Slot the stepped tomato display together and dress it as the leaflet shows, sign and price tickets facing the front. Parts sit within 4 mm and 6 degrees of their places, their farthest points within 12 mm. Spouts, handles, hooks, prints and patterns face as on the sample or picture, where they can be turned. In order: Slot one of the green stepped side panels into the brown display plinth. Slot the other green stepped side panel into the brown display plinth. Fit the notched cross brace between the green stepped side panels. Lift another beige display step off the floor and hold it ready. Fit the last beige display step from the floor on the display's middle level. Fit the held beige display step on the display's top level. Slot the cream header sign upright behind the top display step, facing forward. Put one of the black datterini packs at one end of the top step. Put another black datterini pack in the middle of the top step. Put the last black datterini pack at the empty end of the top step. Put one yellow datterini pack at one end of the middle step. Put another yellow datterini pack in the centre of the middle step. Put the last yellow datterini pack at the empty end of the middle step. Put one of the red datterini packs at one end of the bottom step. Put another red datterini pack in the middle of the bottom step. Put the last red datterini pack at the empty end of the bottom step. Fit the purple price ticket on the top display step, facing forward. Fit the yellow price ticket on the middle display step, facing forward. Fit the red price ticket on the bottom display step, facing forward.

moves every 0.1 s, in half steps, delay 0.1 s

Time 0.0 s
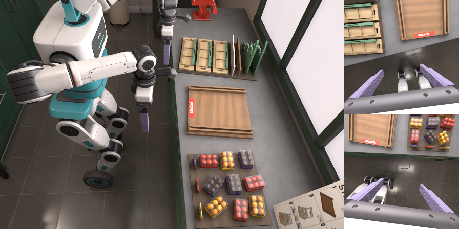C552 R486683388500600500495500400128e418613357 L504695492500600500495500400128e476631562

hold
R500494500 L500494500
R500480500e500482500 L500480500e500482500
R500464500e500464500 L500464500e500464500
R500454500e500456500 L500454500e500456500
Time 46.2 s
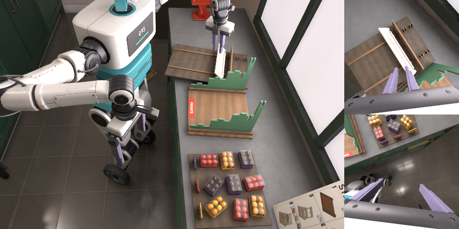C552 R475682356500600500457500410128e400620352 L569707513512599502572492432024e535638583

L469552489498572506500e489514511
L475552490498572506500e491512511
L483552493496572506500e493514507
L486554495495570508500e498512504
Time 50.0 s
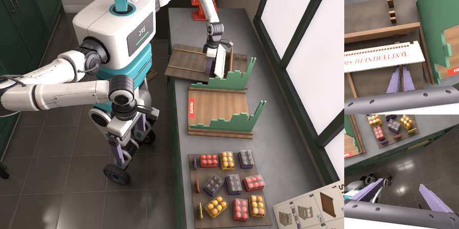C552 R475682356500600500457500410128e400620352 L561740509498600491479491403011e538645581

L503494510498500500500
L505494516
L506496521
L510498525500498500500
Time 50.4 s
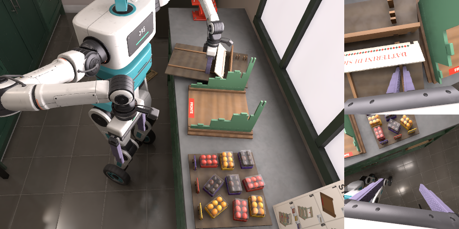C552 R475682356500600500457500410128e400620352 L562739512498599490479490403011e535646584

L514498525
L518500526502498500500
L524502526502496500500
L526504524504494500500
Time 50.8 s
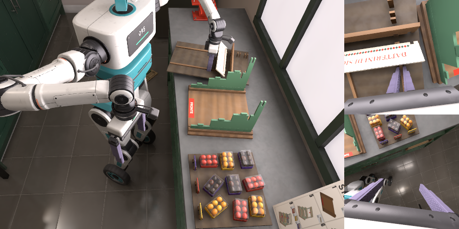C552 R475682356500600500457500410128e400620352 L566740518498600490480490402011e533646586

L528504524e500496498
L528502524504496500500e502492498
L530502524502496498500
L530504525504496498500
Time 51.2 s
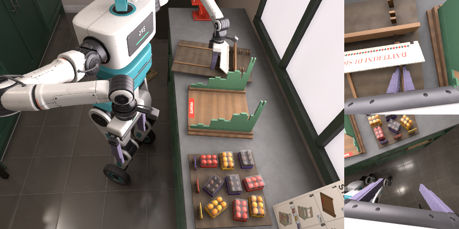C552 R475682356500600500457500410128e400620352 L572741523499600492484492402011e533646585

L528504524504496498500
L524502520502496498500
L519502518504496498500
L513504511
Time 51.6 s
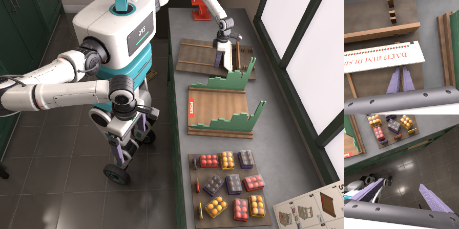C552 R475682356500600500457500410128e400620352 L578743528499600495487495401011e534646585

L508506505504500498500
L504506500504500498500
L502506500504500498500
L500506500
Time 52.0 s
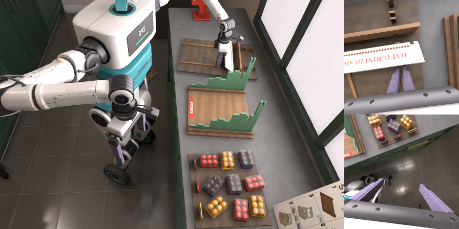C552 R475682356500600500457500410128e400620352 L579745529500600498488498401011e536646583

L500504500502500498500
hold
L500500498502500500500
hold
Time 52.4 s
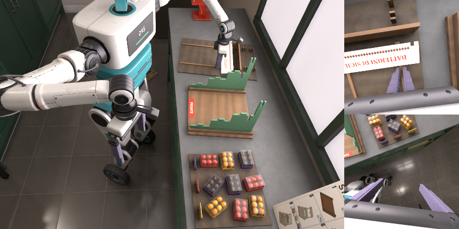C552 R475682356500600500457500410128e400620352 L579746529500600500488500401011e537646582

hold
L498500500
hold
hold
L498500500500500500513
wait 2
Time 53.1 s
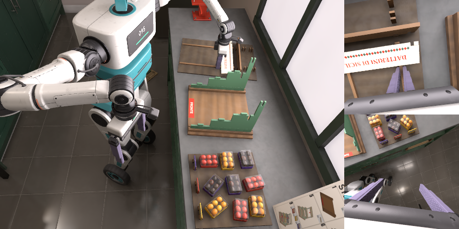C552 R475682356500600500457500410128e400620352 L579746529500600500488500401011e537646582

hold
hold
hold
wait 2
L502488500
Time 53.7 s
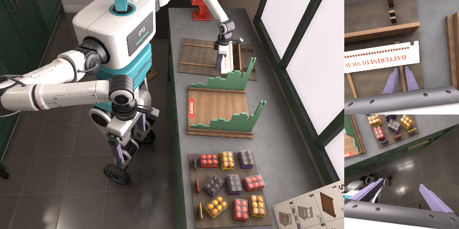C552 R475682356500600500457500410128e400620352 L579746529500600500488500401024e537646582

L502472500
L506456502500492500500
L513446509500482500500
L525446514500466500500
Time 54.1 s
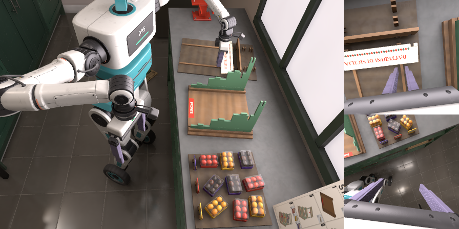C552 R475682356500600500457500410128e400620352 L581737530500600500495500400024e535645584

L534452521500452500503
L544462524500442500500
L548474528500434500500
L550480528500432500500
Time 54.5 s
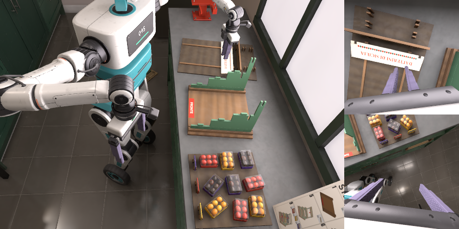C552 R475682356500600500457500410128e400620352 L588729534500600500531500405027e534644584

L550482528500430500500
L552484530500430500500
L550486530500432500500
L550486528500432498500
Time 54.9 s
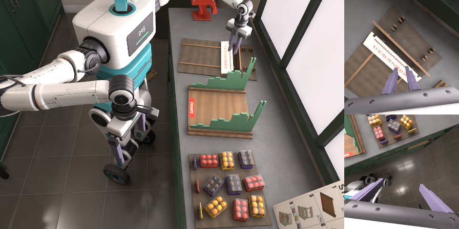C552 R475682356500600500457500410128e400620352 L601725542500600499580500440027e538643580

L548486526500434498500
L542488525500442500500
L534492521500454500500
L525494514502468498500e511490485
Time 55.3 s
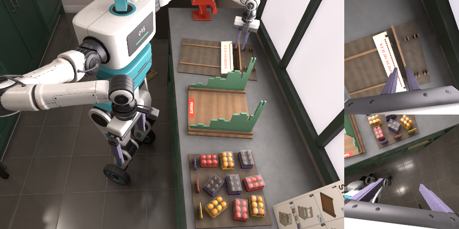C552 R475682356500600500457500410128e400620352 L610722547500600499598500480027e542642576

L513496507502482498500
L506498502
L502500502500498500500
hold
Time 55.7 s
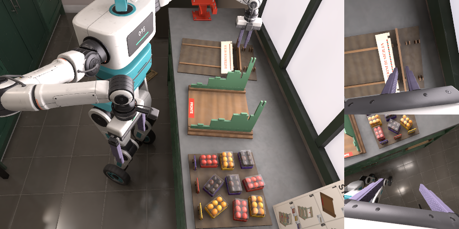C552 R475682356500600500457500410128e400620352 L612721548500600500599500489027e543641575

hold
hold
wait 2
L500512500
L500528500
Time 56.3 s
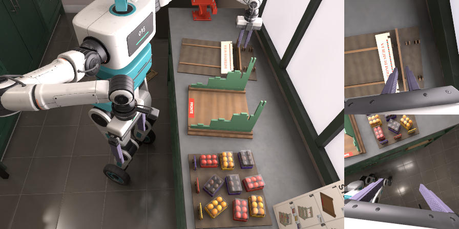C552 R475682356500600500457500410128e400620352 L612722548500600500599500488027e543641575

L502548500
L502562500500502498500
L502564500
L502554500
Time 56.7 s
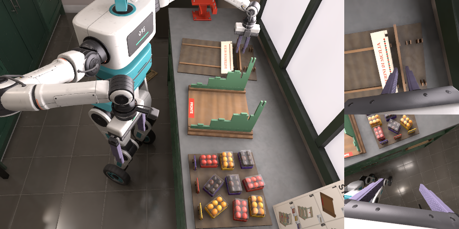C552 R475682356500600500457500410128e400620352 L613735548501600500599499488027e544646573

L500536500
L500518500
L500506500
hold
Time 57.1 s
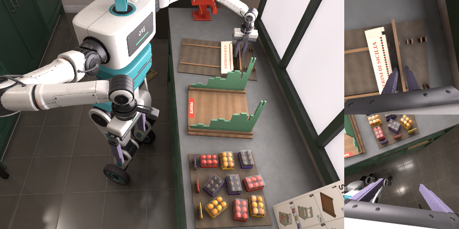C552 R475682356500600500457500410128e400620352 L613740548501600500599499488027e545648572

L500500500500500500473
hold
hold
hold
hold
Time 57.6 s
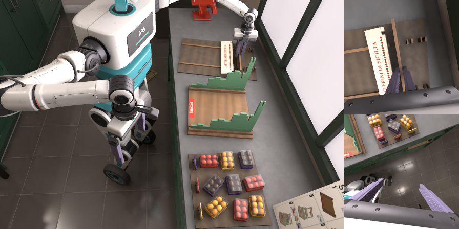C552 R475682356500600500457500410128e400620352 L613740548501600500599499488008e545648572

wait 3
L502496500
L502494500
L502490500
L500486500
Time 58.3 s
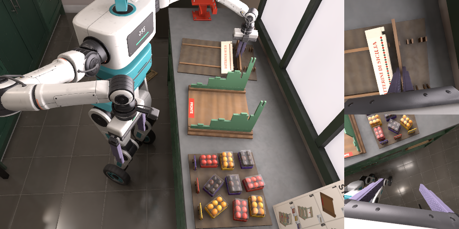C552 R475682356500600500457500410128e400620352 L613740548500600500599500488007e545647572

L500488500
L500492500
hold
hold
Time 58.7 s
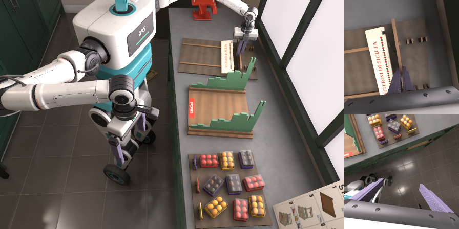C552 R475682356500600500457500410128e400620352 L613739548501600500599499488007e545647573

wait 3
L498500500
L498504500
L498506500
L500504500
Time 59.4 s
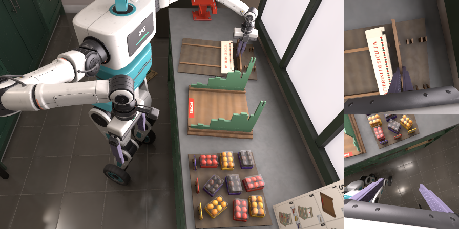C552 R475682356500600500457500410128e400620352 L613740548500600500599500488007e545648572

hold
hold
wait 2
R504504506502502498500
R511508517508502495500
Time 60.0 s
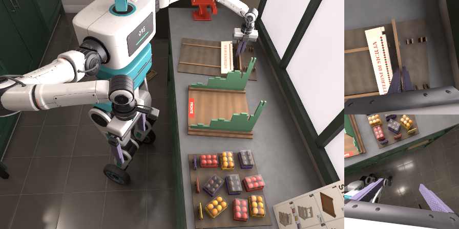C552 R475682356500600500457500410128e400621352 L613740548500600500599500488007e545648572

R520510528515504491500e496514496
R527512540521508488500e494518496
R536512553527510484500e495528492
R545510564532512480500e495536490
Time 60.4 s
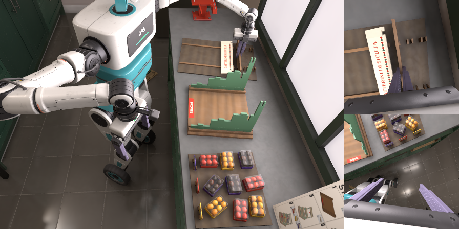C552 R480685364508599513453515413128e399625351 L613740548500600500599500488007e545648572

R552504576540514477500e497544490
R559494589546516476500e497550490
R565480595554520476500e501552490
R570464602560522479500
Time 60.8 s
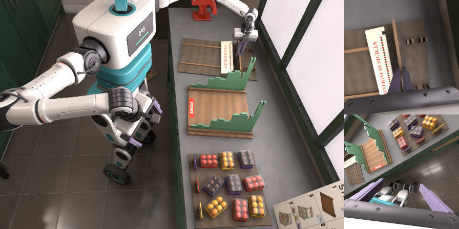C552 R492685381527587541450549429128e399635348 L613740548500600500599500488007e545648572

R576446604568524479500
R576428602576524482500
R574408596581524486500e523570488
R571394586587524495500e531568492
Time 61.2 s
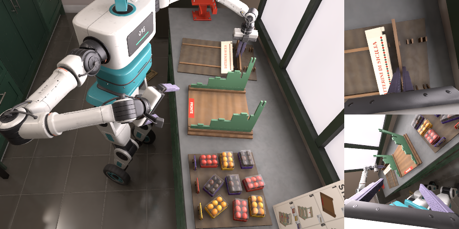C552 R508672404548550572450583475128e403651346 L613740548500600500599500488007e545648572

R568384574590522501500e539568493
R565382559596520510500e548572498
R565384545599514520500e558570499
R563396535600508530500e568564501
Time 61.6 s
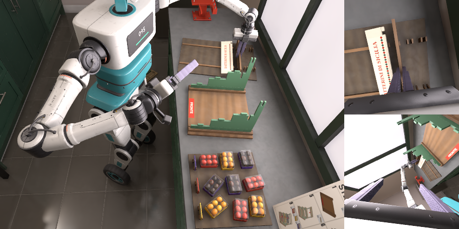C552 R523646419560498580447574542128e414666345 L613740548500600500599500488007e545647572

R566414525599504540500e576562506
R570436524598498554500e585554511
R580460529597490566500e597542514
R589486537594484578500e607526517
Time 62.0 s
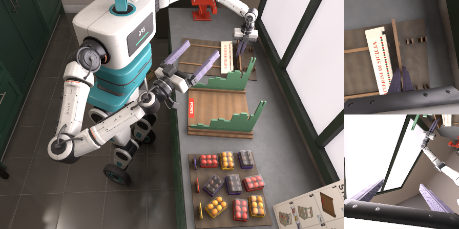C552 R538629426568465564433504574128e433677347 L613740548500600500599500488007e545648572

R592516548587478589500e609506519
R588532555581478595500e605486518
R581550565572478600500e601466518
R567562570562482601500e595450520
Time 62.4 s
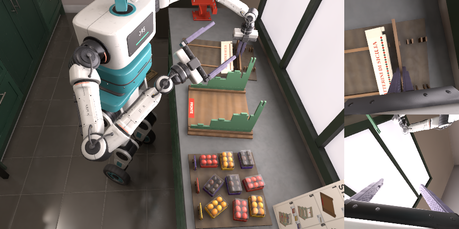C552 R558633437580478556451421538128e457675351 L613740548500600500599500488007e545648572

R550572574554490601500e589440521
R530578575544496602500e582430525
R510582571534502599500e574422528
R489586563524508596500e564414529
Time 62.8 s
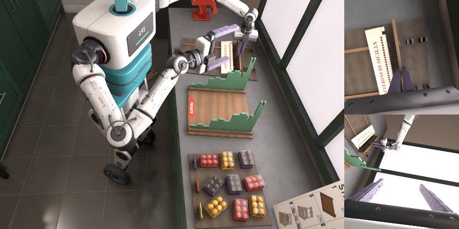C552 R567649454578518560523403499128e475661357 L613740548500600500599500488007e545647572

R472586552517514594500e556416533
R459580541507522589500e549418538 Le500498502
R448572526499528582500e543416544
R439566511494530574500e533414545
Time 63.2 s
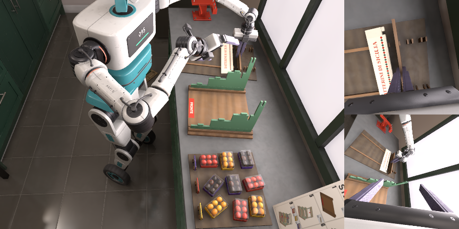C552 R560668465558560555578440482128e486642365 L613740548500600500599500488007e545647572

R434558499489534567500e525420544
R435544489483536561500e520426546
R435532481482538555500e514434545
R438522477480538547500e509438543
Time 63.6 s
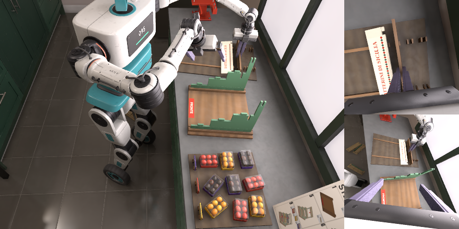C552 R546679464533588535591481462128e490626374 L613740548500600500599500488007e545648572

R442514475479536538500e505444541
R448508476479532532500e503450538
R454502476480530528500e501458534
R460498479482526523500e500464530
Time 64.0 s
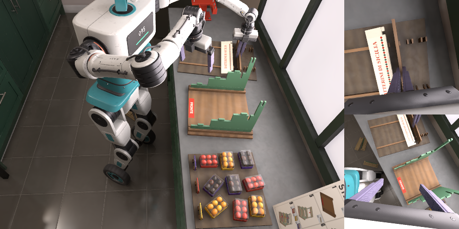C552 R534682458513598514580498440128e491615382 L613740548500600500599500488007e545647572

R465496481485522517500e498472526
R473494486487518513500e498480520
R481496490491512509500e499484516
R489498493494508505500
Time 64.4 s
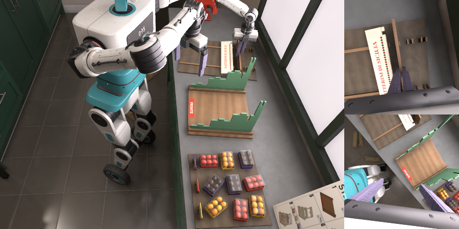C552 R527681454502600502569500428128e490610387 L613740548500600500599500488007e545647572

hold
R500500500500500502500
hold
hold
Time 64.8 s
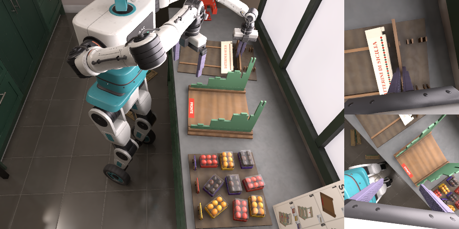C552 R526681454500600500567500426128e490609388 L613740548500600500599500488007e545647572

hold
L502500496
R500500502 B500500502
R500500504 L505500492 B500500505
R502500504500498500500 L505500492 B500500508
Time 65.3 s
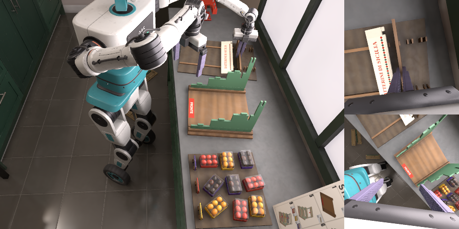C552 R526681455500600500568500427128e491609388 L613740548500600500599500488007e545648572

R501500506 L505500492500502498500 B500500510
R501500506500498500500 L505500486 B500500512
R501500506500498500500 L508500481500504498500 B500500514
R502500504500498500500 L511500475500506498500 B500500516
